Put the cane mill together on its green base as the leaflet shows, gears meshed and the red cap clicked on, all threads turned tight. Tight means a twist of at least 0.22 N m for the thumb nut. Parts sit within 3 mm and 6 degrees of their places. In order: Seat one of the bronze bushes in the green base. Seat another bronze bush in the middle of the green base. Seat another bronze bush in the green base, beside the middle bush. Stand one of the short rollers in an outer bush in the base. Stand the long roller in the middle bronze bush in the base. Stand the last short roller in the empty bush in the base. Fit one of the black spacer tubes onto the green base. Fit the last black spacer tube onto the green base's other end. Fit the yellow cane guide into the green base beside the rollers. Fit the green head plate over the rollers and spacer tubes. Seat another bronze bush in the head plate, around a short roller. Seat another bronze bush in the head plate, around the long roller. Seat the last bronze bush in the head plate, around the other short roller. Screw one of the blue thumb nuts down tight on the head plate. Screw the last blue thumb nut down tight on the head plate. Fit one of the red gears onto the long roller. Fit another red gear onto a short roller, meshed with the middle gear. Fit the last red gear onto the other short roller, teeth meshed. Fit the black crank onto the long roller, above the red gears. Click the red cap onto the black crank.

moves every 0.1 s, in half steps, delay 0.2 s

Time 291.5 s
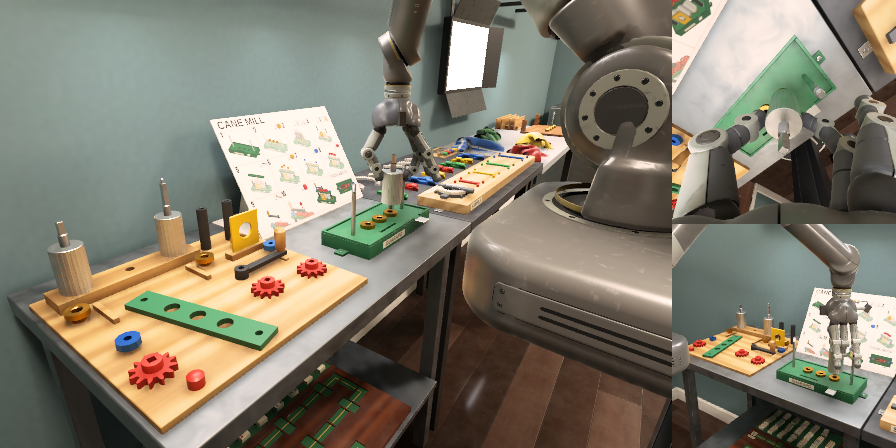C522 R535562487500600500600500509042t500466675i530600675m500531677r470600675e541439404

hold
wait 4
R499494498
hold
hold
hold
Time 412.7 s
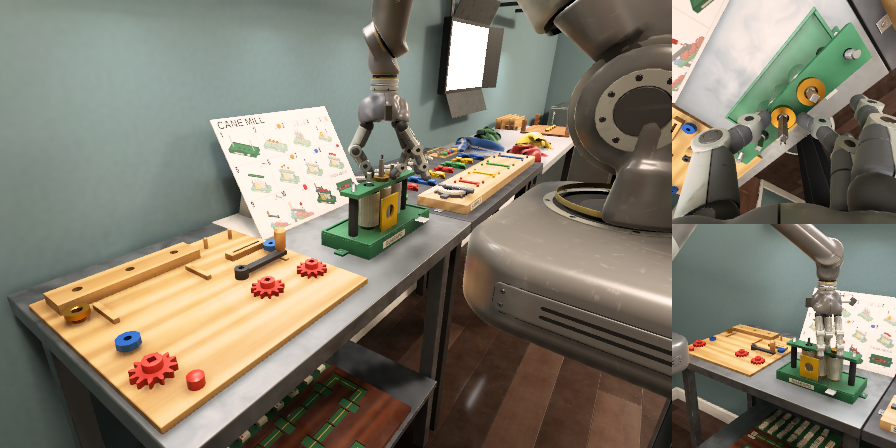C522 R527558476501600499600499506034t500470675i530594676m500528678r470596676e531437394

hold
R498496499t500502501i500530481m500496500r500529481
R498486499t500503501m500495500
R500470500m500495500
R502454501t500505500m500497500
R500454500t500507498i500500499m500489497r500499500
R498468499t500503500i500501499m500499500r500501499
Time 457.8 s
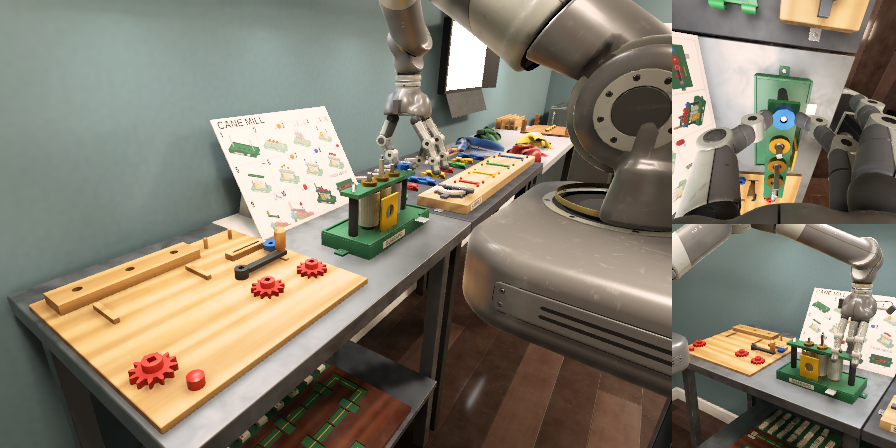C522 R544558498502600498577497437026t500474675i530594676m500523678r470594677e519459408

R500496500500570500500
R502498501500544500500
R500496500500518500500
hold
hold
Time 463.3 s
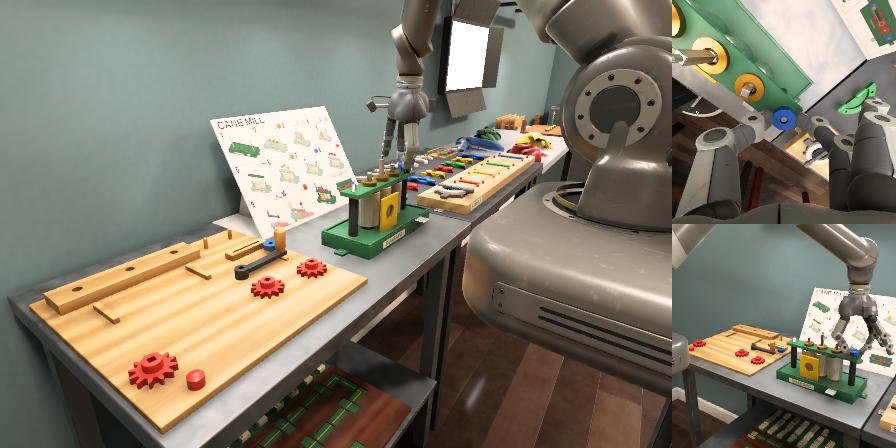C522 R544558498501600502503498600026t500474675i530607671m500524678r470602674e544442409

R500498500500604500500
R500498500500604500500e454524495
R500498500500604500500
R500496500501604498500t500518493r500498500
R501496498500604500500
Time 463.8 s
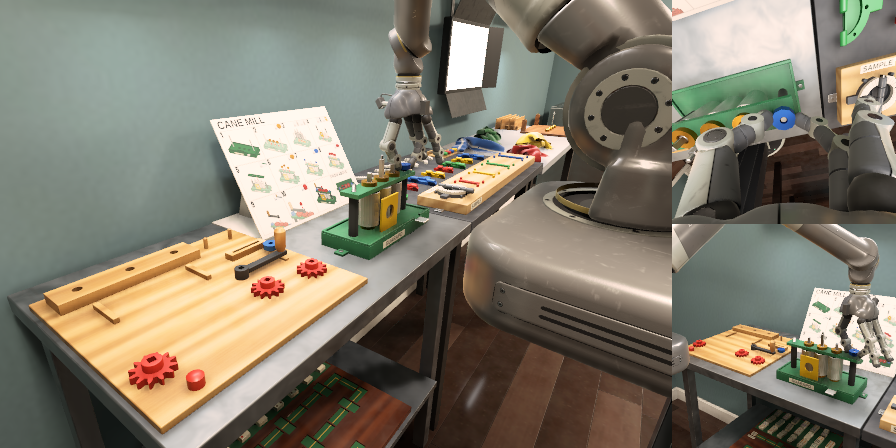C522 R544558498502600501586498551026t500474675i530602674m500523678r470599675e533448408

R500498500500604500500r500498501
R500498500500604500500r500498501
R500496500500604500500
R500496500500604500500
R502496499500604500500
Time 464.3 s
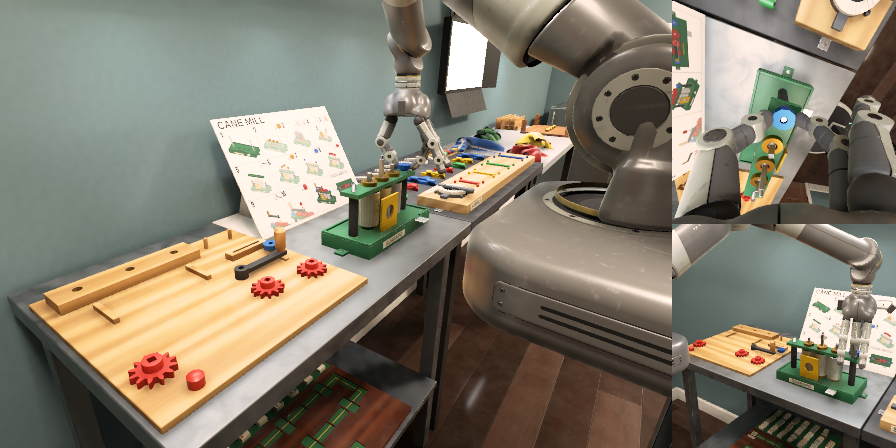C522 R544558498502600498589497454026t500474675i530602674m500524678r470596676e522456408

R501496498500600500500
R500498500500582500500
R500496500500558500500e479530500
R500496500500530500500
hold
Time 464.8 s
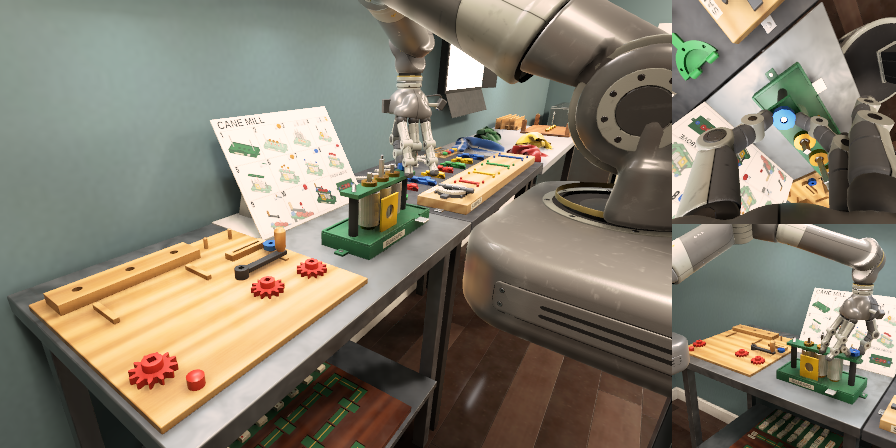C522 R544558498500600497520497402026t500474675i530602674m500523678r470595676e514466409

hold
R501498498t500514496i500505497m500478492
R501500498500492500500t500505499i500502499m500492498
R500500500500474500500t500499500i500501500m500501500
R500500500500454500500t500498500m500502500
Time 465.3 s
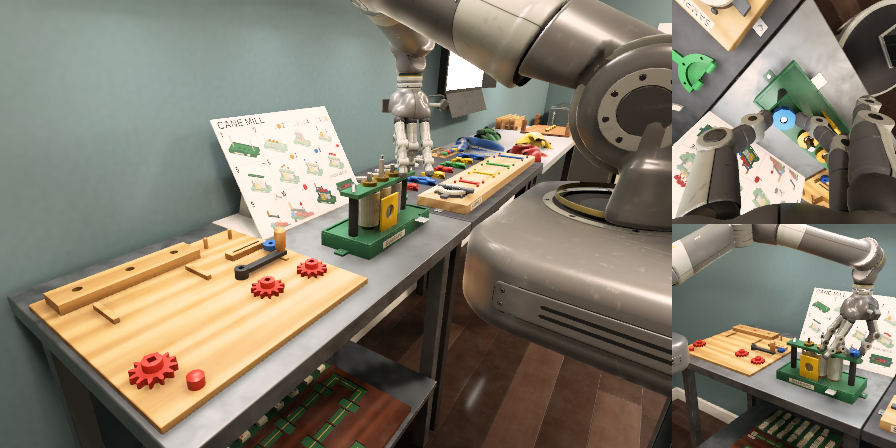C522 R544558498500600497513497401026t500474675i530603674m500524678r470595676e513469409

R501500498500426500500t500497500m500503500
R501500498500404500500i500498501
R500500500500396500500t500498500i500503499m500502500r500505497
R500500500500396500500i500504498
R500500500500394500500i500513491r500515492
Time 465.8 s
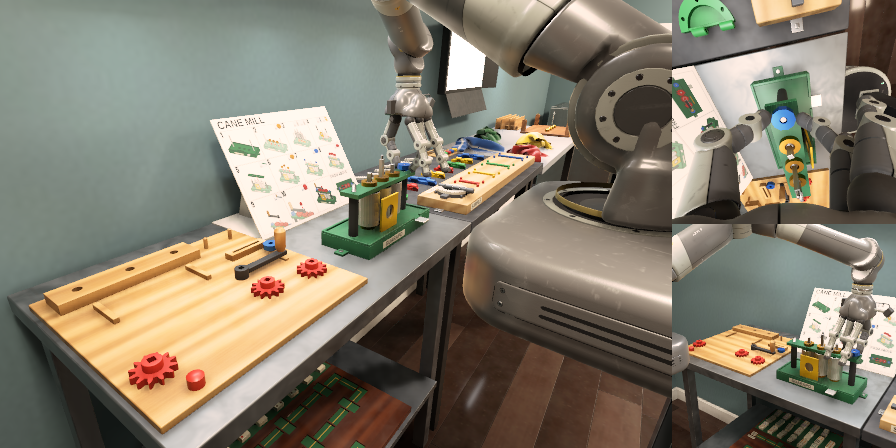C522 R544558498502600498571497429034t500470676i530602674m500527678r470595676e517462409

R501498498500394500500i500509494r500520488
R499498498499394502500i500513490r500519488
R500500500499394502500i500509493r500513490
R502500499500396500500r500507494
R501500498500396500500i500505496
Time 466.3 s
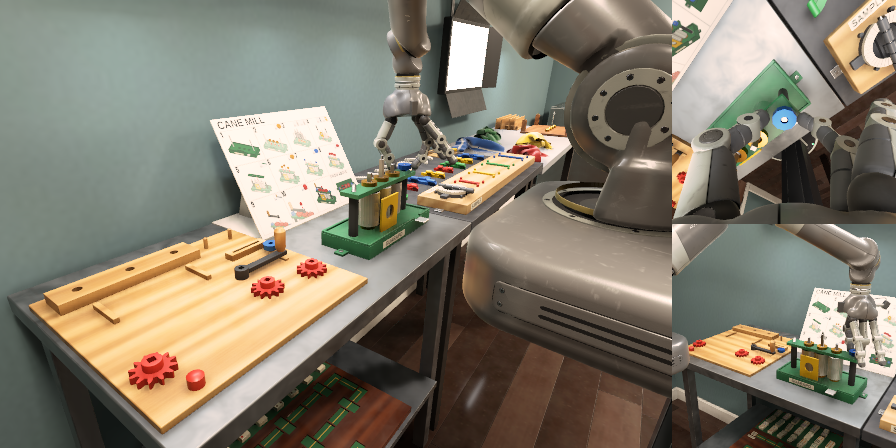C522 R544558498503600500597498524037t500468676i530616665m500528678r470617663e528451408

R500500500500396500500i500504496
R500500500500396500500i500503497
R500500500500394500500
R500500500500394500500i500505496
R502500501500396500500e536490506
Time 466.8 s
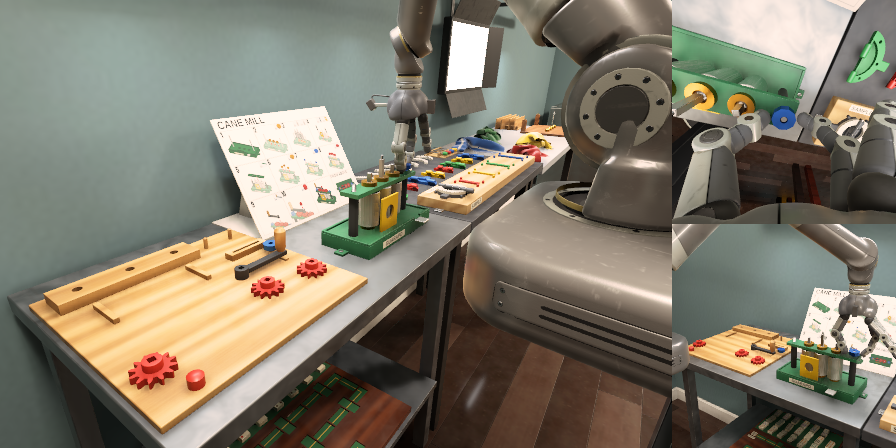C522 R544558498501600502531498595036t500469676i530619662m500528678r470622659e539444409

R502500499499396502500i500504496
R501500498499396502500i500502498
R500500500500396500500i500502498r500501500
R500500500500394500500i500505496r500502499
R500500500500394500500
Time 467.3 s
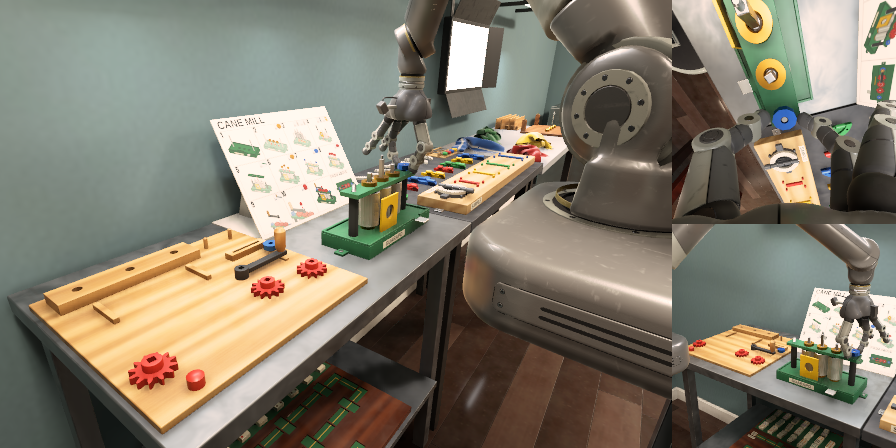C522 R544558498498600502435497576036t500469676i530620661m500528678r470622658e550441411

R502498501500396500500
R499498502500400500500
R499500502500418500500
R500500500500442500500
R500500500500470500500
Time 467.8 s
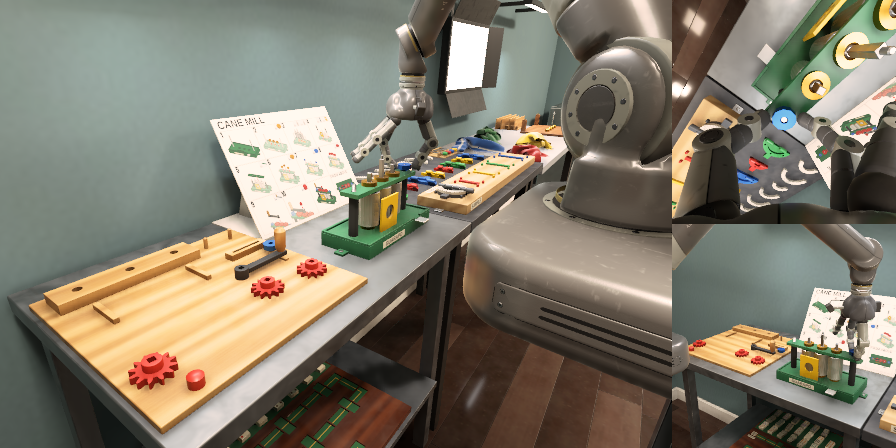C522 R544558498498600500401498488036t500469676i530625657m500528678r470624657e560440413

Rr500500499
hold
Rr500501499
R501500498r500503497
Rr500503497
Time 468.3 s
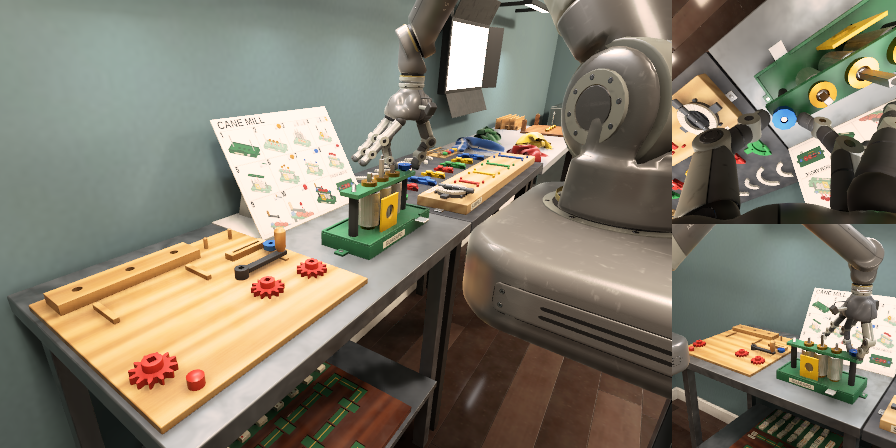C522 R544558499498600500405498469036t500469676i530625657m500528678r470621660e562441414

Rt500505500m500494500r500503497
R500498500500504500500r500504496
R500498500500508500500t500505500m500494500
R500498500500510500500t500501500m500497499
R500500500500520500500t500507497i500497502m500487495r500503498
R500500500500538500500t500514495i500494506m500476490r500499501
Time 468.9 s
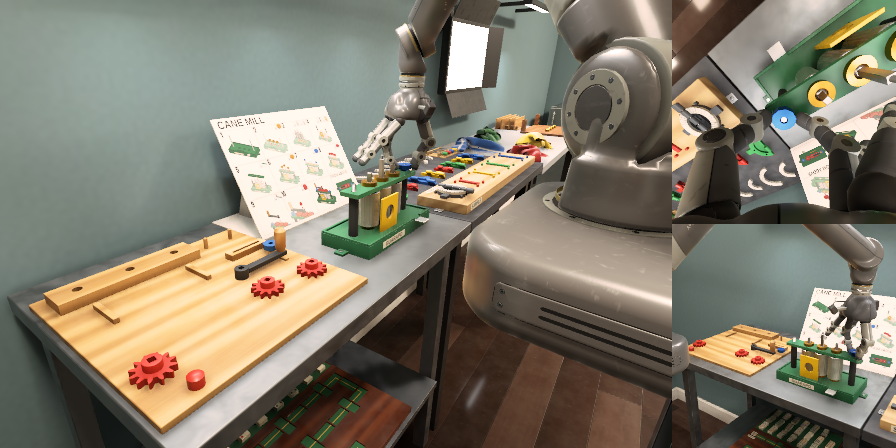C522 R544558498498600500404498473030t500472676i530625657m500526679r470620661e562441414

R500500500500562500500t500519493i500493506m500470487r500495504
R500498500500586500500i500492506r500491507
R500498500500600500500i500492506m500471488r500491506e463498490
R500498500500604500500i500492506r500492506
R500498500500604500500i500492505r500492505
